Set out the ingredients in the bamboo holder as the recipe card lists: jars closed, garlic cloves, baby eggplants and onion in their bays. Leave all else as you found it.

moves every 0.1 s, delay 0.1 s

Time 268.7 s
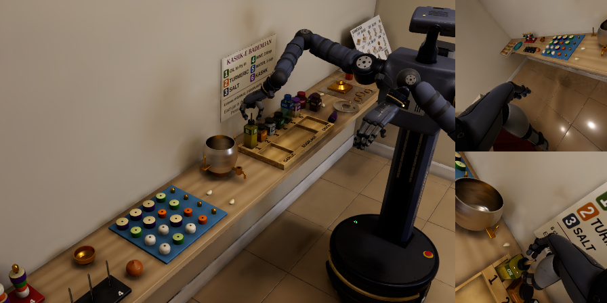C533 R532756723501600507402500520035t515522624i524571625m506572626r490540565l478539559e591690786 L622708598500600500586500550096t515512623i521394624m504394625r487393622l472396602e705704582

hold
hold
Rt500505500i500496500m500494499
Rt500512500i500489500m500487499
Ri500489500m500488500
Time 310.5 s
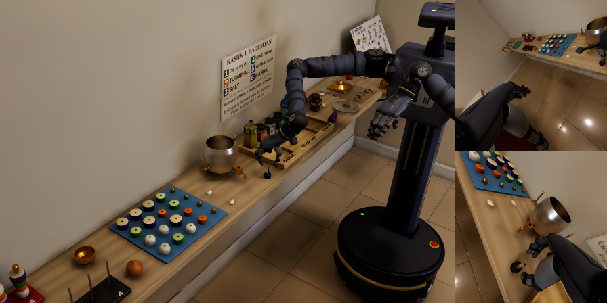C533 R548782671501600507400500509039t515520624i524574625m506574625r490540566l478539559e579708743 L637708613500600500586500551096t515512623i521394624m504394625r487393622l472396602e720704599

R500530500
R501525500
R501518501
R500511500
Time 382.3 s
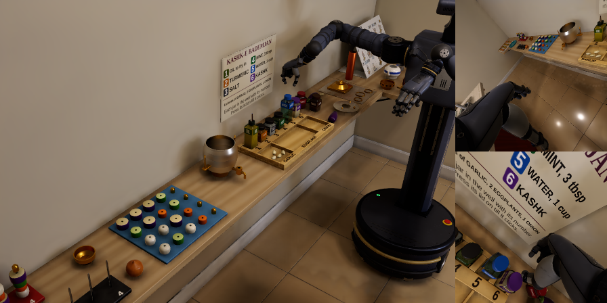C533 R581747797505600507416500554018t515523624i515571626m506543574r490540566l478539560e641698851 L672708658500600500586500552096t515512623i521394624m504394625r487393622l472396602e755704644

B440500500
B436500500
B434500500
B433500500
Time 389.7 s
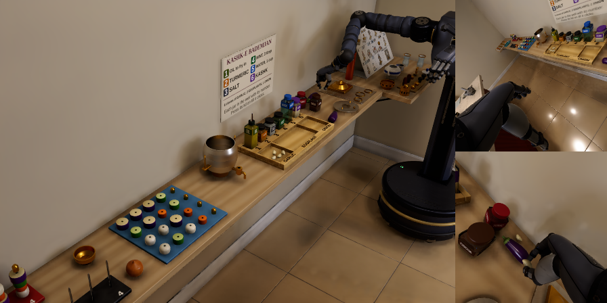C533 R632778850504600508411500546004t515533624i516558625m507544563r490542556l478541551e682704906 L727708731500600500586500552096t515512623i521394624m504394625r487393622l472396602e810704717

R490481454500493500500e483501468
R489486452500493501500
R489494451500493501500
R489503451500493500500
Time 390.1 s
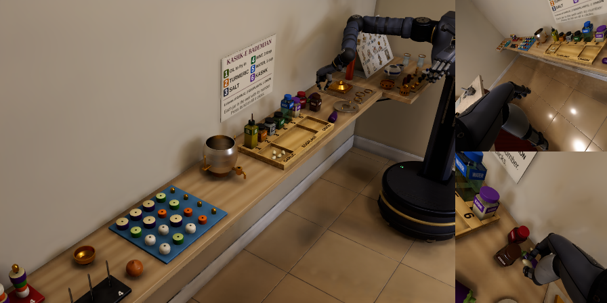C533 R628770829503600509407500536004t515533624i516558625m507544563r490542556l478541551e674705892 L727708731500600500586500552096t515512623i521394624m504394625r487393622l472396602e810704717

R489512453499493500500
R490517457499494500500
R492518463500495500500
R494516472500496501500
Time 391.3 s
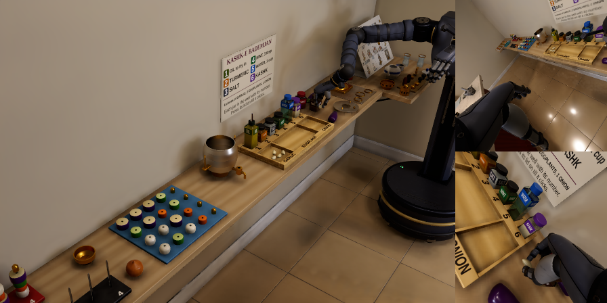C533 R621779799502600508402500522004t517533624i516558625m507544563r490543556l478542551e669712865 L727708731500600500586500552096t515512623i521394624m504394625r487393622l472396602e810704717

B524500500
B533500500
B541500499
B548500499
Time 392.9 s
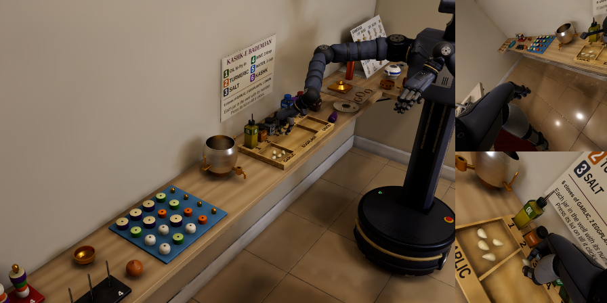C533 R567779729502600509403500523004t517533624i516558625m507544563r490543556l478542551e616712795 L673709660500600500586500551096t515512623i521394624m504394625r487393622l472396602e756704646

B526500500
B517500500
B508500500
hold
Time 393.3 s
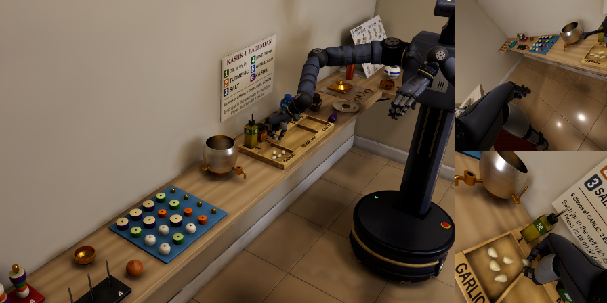C533 R559779719502600509403500523004t516533624i516558625m507544563r490543556l478542551e608712785 L665709650500600500586499551096t515512623i521394624m504394625r487393622l472396602e748704636

hold
hold
hold
hold
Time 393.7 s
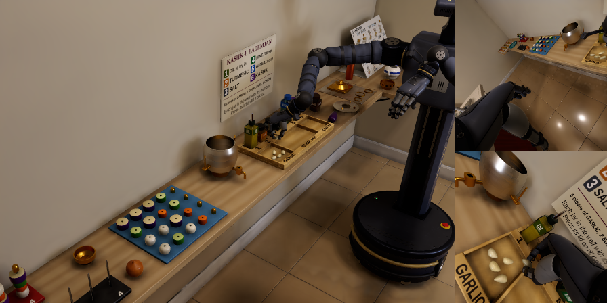C533 R559779720502600508403500523004t516533624i516558625m507544563r490543556l478542551e608712785 L665708651500600500586500551096t515512623i521394624m504394625r487393622l472396602e748704636

hold
hold
R502508500
R503516499
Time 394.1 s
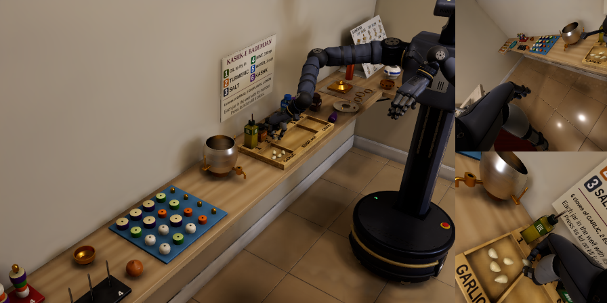C533 R559779719502600508403500523004t516533624i516558625m507544563r490543556l478542551e608712785 L665708650500600500586500551096t515512623i521394624m504394625r487393622l472396602e748704636

R502516499
R501511500
R501506500
R501503500
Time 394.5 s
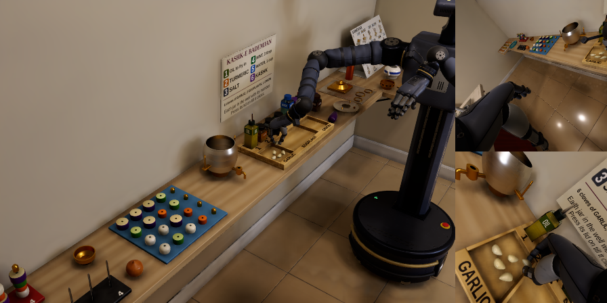C533 R560785719502600509403500523004t516533624i516558625m507544563r490543556l478542551e608714784 L665708650500600500586500551096t515512623i521394624m504394625r487393622l472396602e748704636

R501502500
hold
R500501500
hold
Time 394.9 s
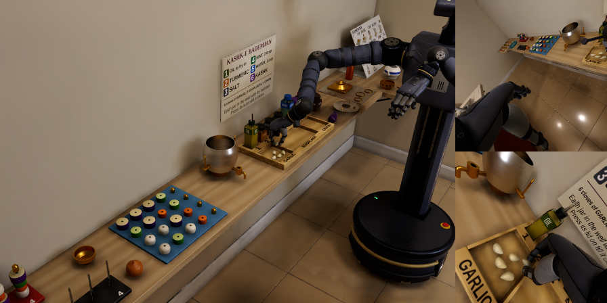C533 R560786719502600508403500523004t516533624i516558625m507544563r490543556l478542551e608715784 L665708650500600500586500551096t515512623i521394624m504394625r487393622l472396602e748704636

hold
hold
R501509500
R501518500
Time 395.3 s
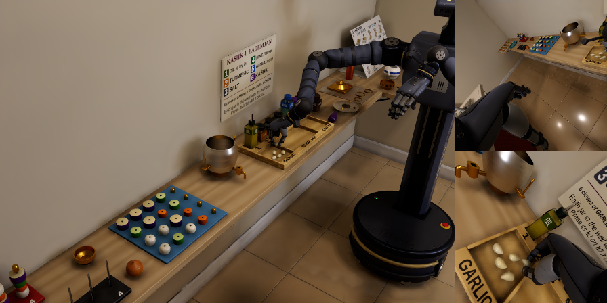C533 R560787719502600508403500523004t516533624i516558625m507544563r490543556l478542551e608715783 L665708650500600500586500551096t515512623i521394624m504394625r487393622l472396602e748704636

R500517500
R500509499
hold
R500501500
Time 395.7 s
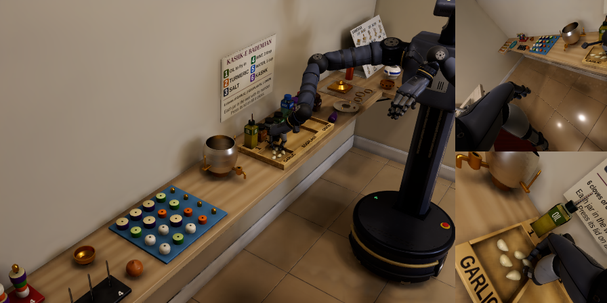C533 R560793719502600508403500523004t516533624i516558625m507544563r490543556l478542551e609717782 L665708650500600500586500551096t515512623i521394624m504394625r487393622l472396602e748704636

R500500501
hold
Rt500508498i501492498
Rt500503499i500497499
Rt500499500i500501500
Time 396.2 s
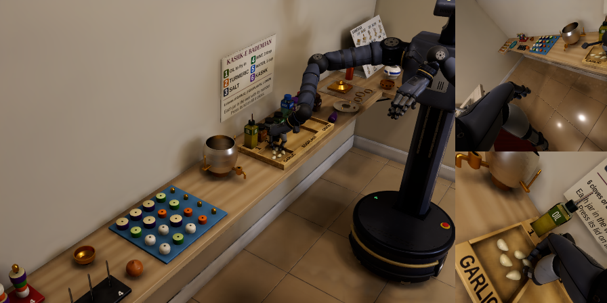C533 R560793719502600508403500523004t516533624i516559626m507544563r490543556l478542551e609717782 L665708650500600500586500551096t515512623i521394624m504394625r487393622l472396602e748704636

Rt501498500i500502500
Rt501497500i500503500
Rt501496500i500504500
Rt499496500i499505500m500501503r500498504l500499504
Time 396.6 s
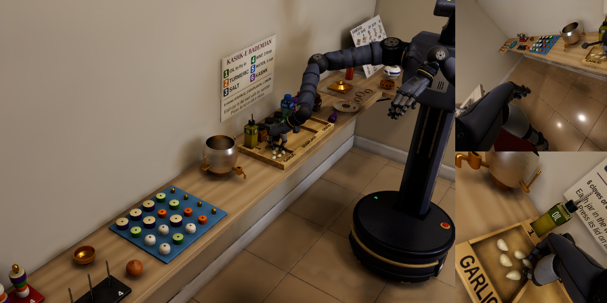C533 R560793719502600508403500523007t517530624i516561626m507544563r490543556l478542551e609717782 L665708650500600500586500551096t515512623i521394624m504394625r487393622l472396602e748704636

Rt499498500m500499504r500499503l500499503
Rm500499505r500498507l501498506
Rt499500500r500499504l501499503
R500498500m500500502
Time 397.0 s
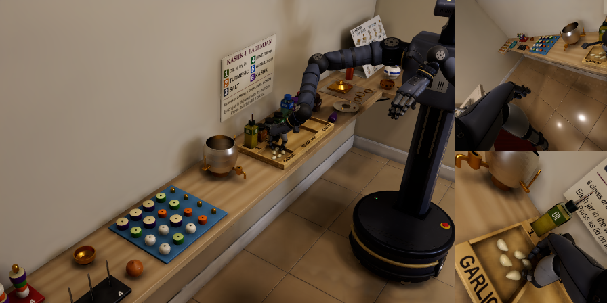C533 R560793719502600508403500523013t516527624i515566626m507544567r490541560l478540554e609717782 L665708650500600500586500551096t515512623i521394624m504394625r487393622l472396602e748704636

R501490501m500500502r500500502l500500502
R502481504t500497500i500504500m500500502r500500502
R506476513500502500500t500488500i500512500m500500502r500500502
R510473524500503500500t500486500i500514500m500500502r500500502l500500502
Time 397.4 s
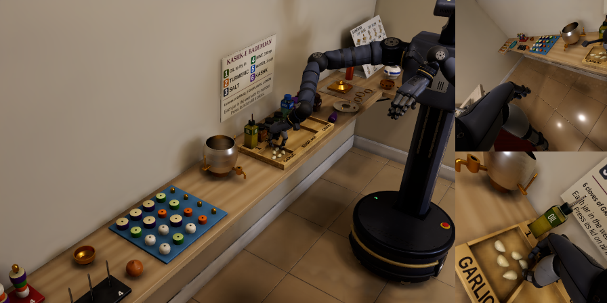C533 R561789720502600508403500523014t515526624i515567626m507543570r490540564l478539558e608716784 L665708650500600500586500551096t515512623i521394624m504394625r487393622l472396602e748704636

R515472534500504500500m500500504r500500502
R517472540500505500500l501500501
R518472543500505499500
R519472543500505499500
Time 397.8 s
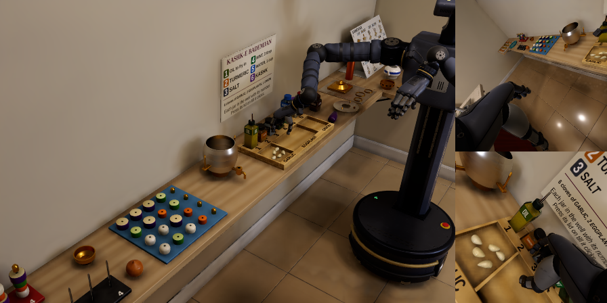C533 R566777734501600508404499529034t515513624i515581626m507543574r490540566l478539559e610710799 L665708650500600500586500551096t515512623i521394624m504394625r487393622l472396602e748704636

R519472543501505499500
R519472543501505499500
R518472542500505500500
R518472542500505500500
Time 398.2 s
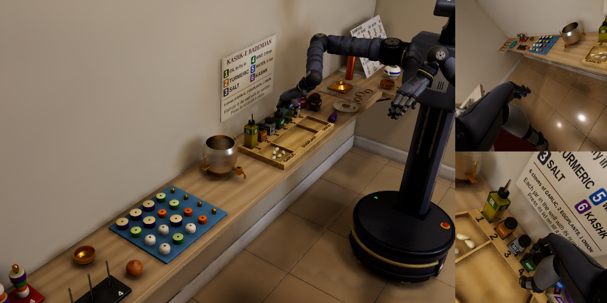C533 R575764753503600508407500536034t515513624i515581626m507543574r490540566l479539559e616704818 L665708650500600500586500551096t515512623i521394624m504394625r487393622l472396602e748704636

R519472543500506499500
R519474544501506499500
R520483546501505499500e531497536
R520493547500505499500e537497535
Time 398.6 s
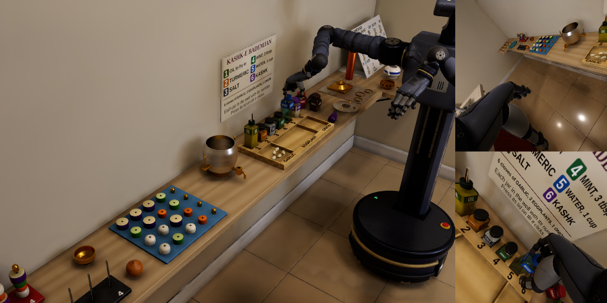C533 R583752772503600508410499544035t515513624i515581626m507543574r490540566l479539559e627700835 L665708650500600500586500551096t515512623i521394624m504394625r487393622l472396602e748704636

R520506547500506500500e540494534
R520517547501506500500e540494529
R519522546500506499500
R519523544500505500500
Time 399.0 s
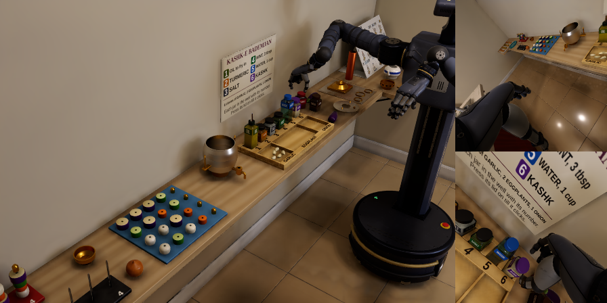C533 R591754793504600508414500551035t515513624i515581626m507543574r490540566l479539559e644698850 L665708651500600500586500551096t515512623i521394624m504394625r487393622l472396602e748704636

R518521541500505500500e539493518
R516518537500505500500e534494513
R512515529e527494509
R509511520501502500500e517496505
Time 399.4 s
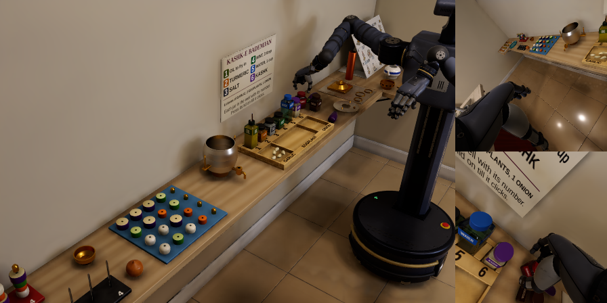C533 R599763812505600507418500558035t515513624i515581626m507543574r490540566l479539559e662695859 L665708651500600500586500551096t515512623i521394624m504394625r487393622l472396602e748704636

R504505510e508500502
hold
hold
hold
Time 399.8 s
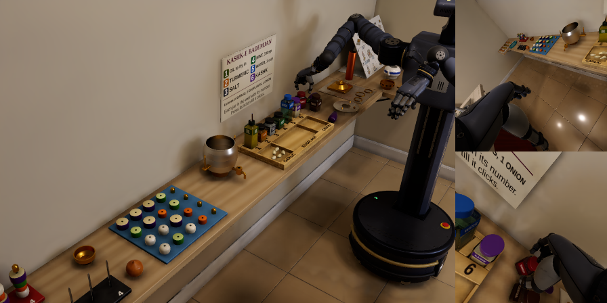C533 R601766817505600507420500559035t515513624i515581626m507543574r490540566l479539559e667694860 L665708650500600500586500551096t515512623i521394624m504394625r487393622l472396602e748704636

hold
Rt500497500i500504500m499500504
Rt500490501i503512501m499504522
Rt500482500i505518500m498525542
Rt500479499i506517499m499549544
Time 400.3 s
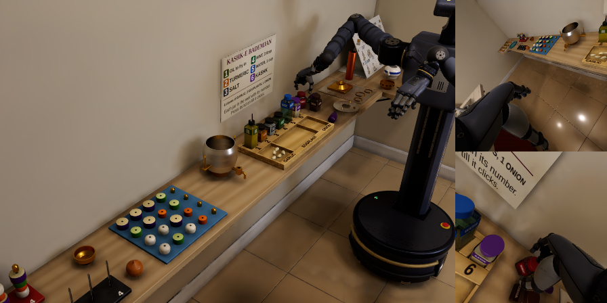C533 R601766817505600507420500559040t515509625i516586626m506543581r490540566l479539559e667694860 L665708650500600500586500551096t515512623i521394624m504394625r487393622l472396602e748704636

R501500500t500485498i506513498m500557527
Rm502536508
Rm502519500
hold
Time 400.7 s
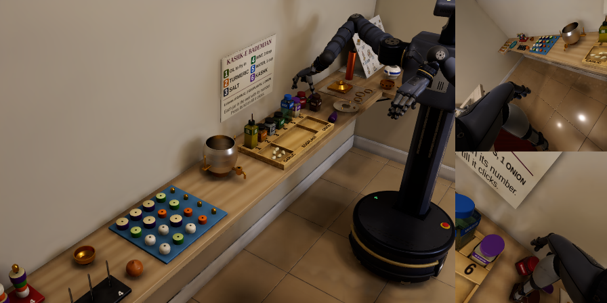C533 R601766817505600507420500559096t515488623i523604625m505600626r490540566l479539559e667694860 L665708650500600500586500551096t515512623i521394624m504394625r487393622l472396602e748704636

B499500500
B492500500
B479500500
B465500500
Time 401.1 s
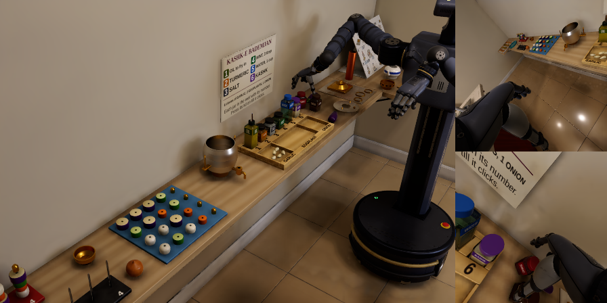C533 R602767818505600508420500559096t515488623i524604625m506606625r490540566l479539559e667694861 L665709651500600500586499551096t515512623i521394624m504394625r487393622l472396602e749704637

B454500500
R503499503499500500500 B446500500
B443500501
B444500501
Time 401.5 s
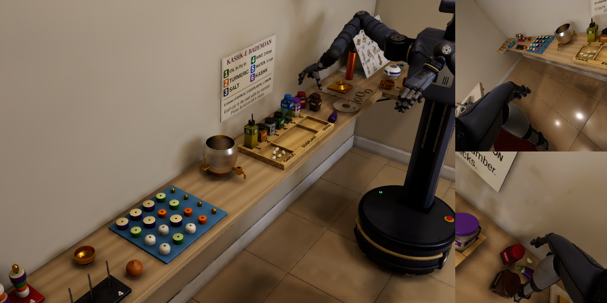C533 R614766833505600507420500559096t515488623i524604625m507606625r490540566l479539559e679694876 L677708667500600500586500551096t515512623i521394624m504394625r487393622l472396602e760704652

B449500501
B458500500
R499500499 B471500500
B485500500
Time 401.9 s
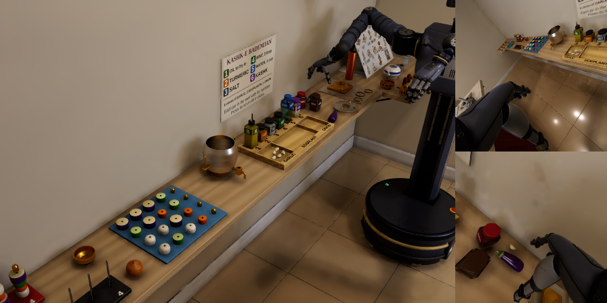C533 R628766851505600507419500559096t515488623i524604625m507606625r490540566l479539559e693694894 L692708685500600500586500551096t515512623i521394624m504394625r487393622l472396602e774704670

hold
hold
hold
hold
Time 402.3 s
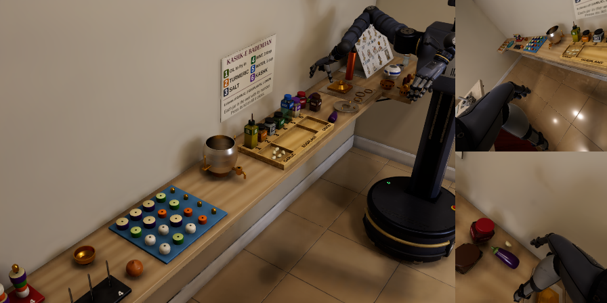C533 R629766854505600507419500559096t515488623i524604625m507606625r490540566l479539559e695694897 L693709687500600500586500551096t515512623i521394624m504394625r487393622l472396602e777704673

hold
hold
hold
hold
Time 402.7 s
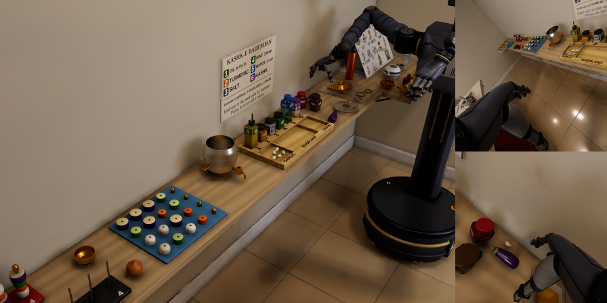C533 R630766854505600507419500559096t515488623i524604625m507606625r490540566l479539559e695694897 L694708688500600500586500551096t515512623i521394624m504394625r487393622l472396602e777704673

hold
R500501501t500503501i500499500m500499500
R497509503t500513501i500491500m500491500
R493518504500501500500t500516501i500489500m500488500
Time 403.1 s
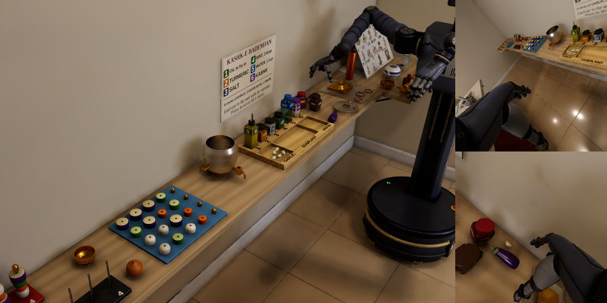C533 R629767854505600507419500559096t515488623i524603625m507606625r490540566l479539559e695694897 L694708687500600500586500551096t515512623i521394624m504394625r487393622l472396602e777704673

R491525506i500491499m500488500
R490527507500501500500t500511500i500490500m500488500e489507497
R492521506i500489500m500488500
R495513504t500508500i500495500m500489500
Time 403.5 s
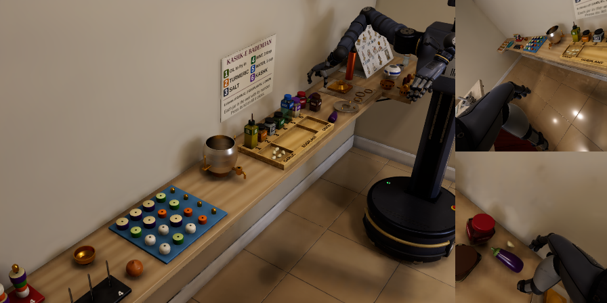C533 R626777856506600507420500560071t515505624i524590625m506592625r490540566l479539559e690695896 L694708687500600500586500551096t515512623i521394624m504394625r487393622l472396602e777704673

R498507501i500496500m500495500
R499503500t500501500i500499500m500499500
Rt500505500i500495500m500498500r500500499l500500499
R500501501t500501500i500499500m500499500r500499500l500499500
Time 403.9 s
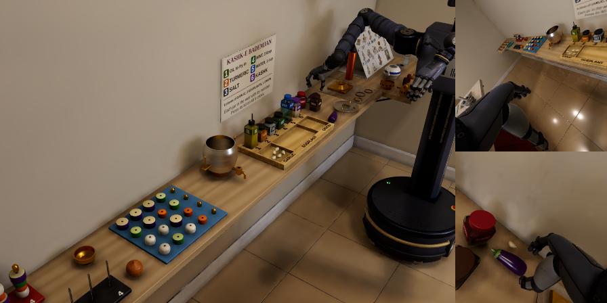C533 R624781857505600507420500560055t515512624i524583626m506582625r490540566l479539559e688696895 L694708687500600500586500551096t515512623i521394624m504394625r487393622l472396602e776704673

Rt500505500i500498500m500496500r500500499l500500499
Rt500498500i500501500m500499500r500500501l500500501
Rm500501500
Rm500501500
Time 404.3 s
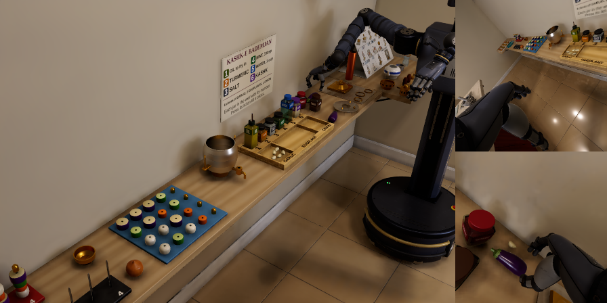C533 R624781858505600507420500560050t515515625i524581625m506580625r490540566l479539559e688696895 L694708687500600500586500551096t515512623i521394624m504394625r487393622l472396602e776704673

R500501500m500501500
R500508500
R500517500
R500524500e490507497
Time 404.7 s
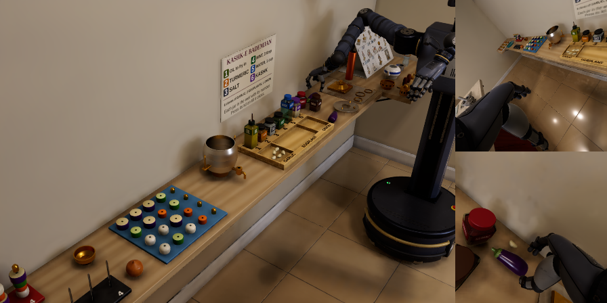C533 R624784858505600507420500560053t515513624i524581625m506581625r490540566l479539560e687696895 L694708687500600500586500551096t515512623i521394624m504394625r487393622l472396602e776704673

R500526500
R500520500
R500512500
R500505500
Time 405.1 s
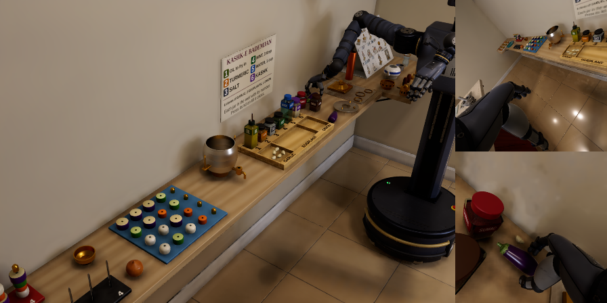C533 R624793858505600507420500560053t515513624i524581625m506581625r490540566l479539560e682699892 L693708687500600500586500551096t515512623i521394624m504394625r487393622l472396602e777704673

R500501500
hold
Rt500504500i500496500m500496500
Rt500505500i500495500m500495500
Ri500495500m500495500
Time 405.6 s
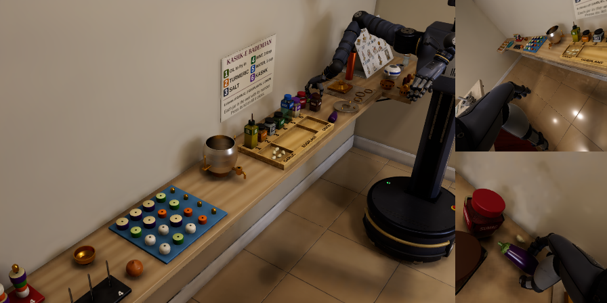C533 R624794858505600507420500560050t515514625i524579626m506579625r490540566l479539560e681699892 L694708687500600500586500551096t515512623i521394624m504394625r487393622l472396602e777704673

Rt500504500i500495500m500495500
Rt500504500i500495500m500495500
Rt500504500i500495500m500495500
Rt500504500i500495500m500495500
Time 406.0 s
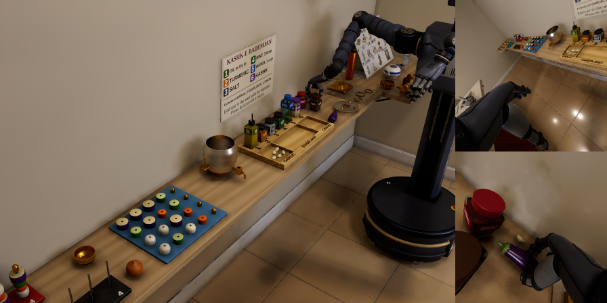C533 R624794858505600507420500560038t516519625i524573626m506572625r490540566l479539560e681699892 L694708687500600500586500551096t515512623i521394624m504394625r487393622l472396602e777704673

Rt499504500i500494500m500495500
Rt500501500i500499500m500499500
Rt500506499i500498499m500499499r500500499l500500499
Rt501511498i499497499m500497499r500500497l501500497
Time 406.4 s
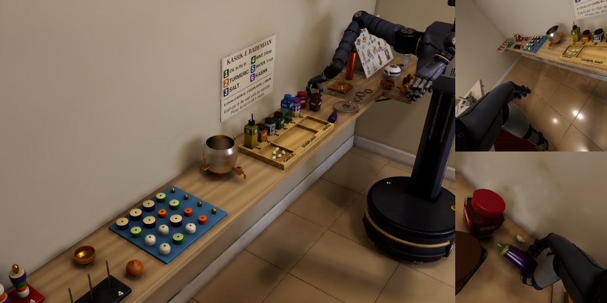C533 R624794858505600507420500560035t515520625i524570626m506570625r490540566l479539560e681699892 L694708687500600500586500551096t515512623i521394624m504394625r487393622l472396602e777704673

Rt501513497i499495498m500495498
Rt501511498r500500497l501501497
Rt501512498i500493499m500493498r500500497l501500497
Rt501511498r500500497
Rr500500497l500500498
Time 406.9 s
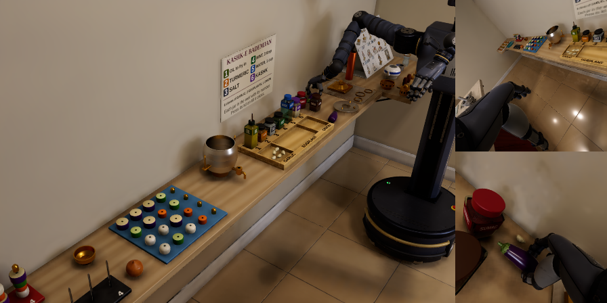C533 R624794858505600507420500560032t515523624i524570625m507569625r490540562l479540556e681699892 L694708687500600500586500551096t515512623i521394624m504394625r487393622l472396602e777704673

Rr500500497l500500498
R500498500
R500490499r500501497l500501498
R500479497
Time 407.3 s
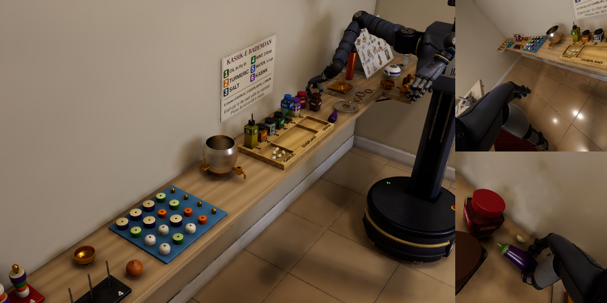C533 R624794858505600507420500560031t515523624i524569625m507569625r490540559l479539553e681699892 L694708687500600500586500551096t515512623i521394624m504394625r487393622l472396602e777704673

R499465495500499500500e516495507
R497455492e517497507
R496451487500498500500r499501499l500501499e511497504
R493453482500497500500
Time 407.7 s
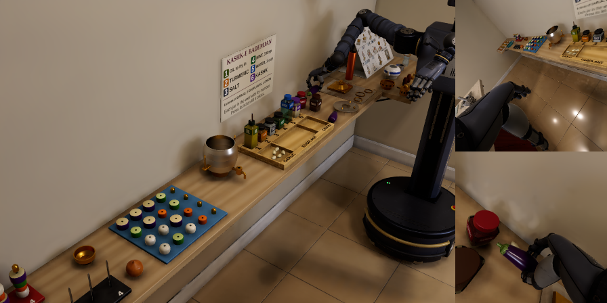C533 R623780855505600507420500560031t515522624i524569626m507569625r490541557l479541552e687697895 L694708687500600500586500551096t515512623i521394624m504394625r487393622l472396602e777704673

R488463471500495500500
R484474460500493500500r500502499
R481483453500492500500e463508483
R480487451500492500500e460510478
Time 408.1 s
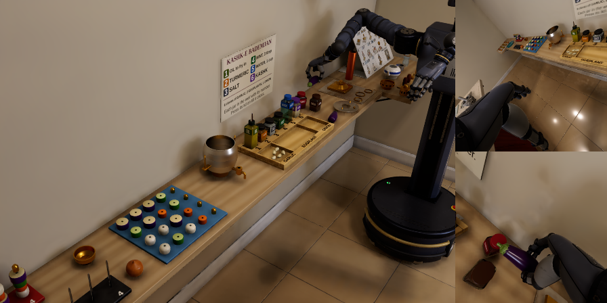C533 R618763843504600507416500554031t515522624i524569626m507569625r490542556l478541551e681696892 L694708687500600500586500551096t515512623i521394624m504394625r487393622l472396602e777704673

R480488450500492500500e458507472
R481489450500491500500e461506470
R481489451500491501500
R480488451500492501500
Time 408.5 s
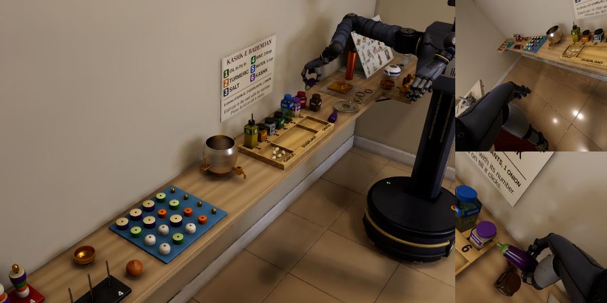C533 R610757821504600508409500542031t515522624i524569626m507569625r490543556l478541551e664700880 L694708687500600500586500551096t515512623i521394624m504394625r487393622l472396602e777704673

R480488451500492500500
R481489451499492500500
R481489451499492500500t502512498
R481489451500491500500
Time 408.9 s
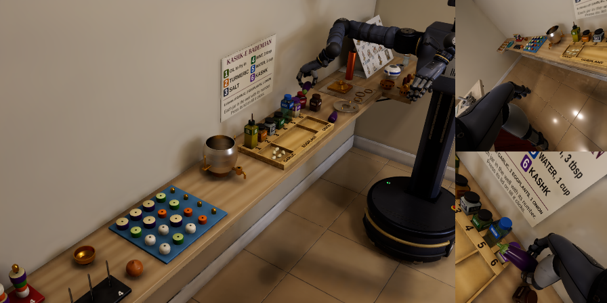C533 R601752799503600508405500530031t515522624i524569626m507569625r490543556l478541551e650702864 L694708687500600500586500551096t515512623i521394624m504394625r487393622l472396602e777704673

R481492451500491501500
R481498452500492501500e482500460
R482512455500493501500e486501463
R483525458499493501500
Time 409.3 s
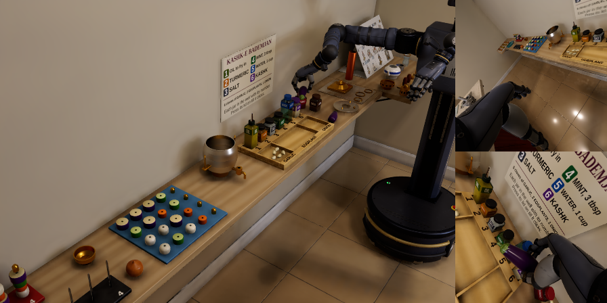C533 R593750777502600509402500518031t516522625i524569626m507569625r490543556l478541551e640702846 L694708687500600500586500551096t515512623i521394624m504394625r487393622l472396602e777704673

R485534462499493500500
R486539466499494500500
R487541467499494501500
R487541467500494501500
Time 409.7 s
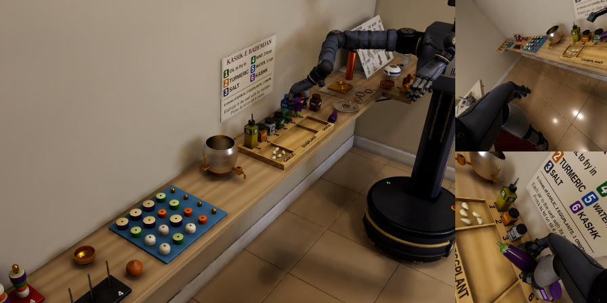C533 R586763759501600509400501508031t516522625i524569626m507569625r490543556l478541551e636706830 L694708687500600500586500551096t515512623i521394624m504394625r487393622l472396602e777704673

R487540467500495501500
R487539468499495501500
R489535474499495501500
R492529481500496501500
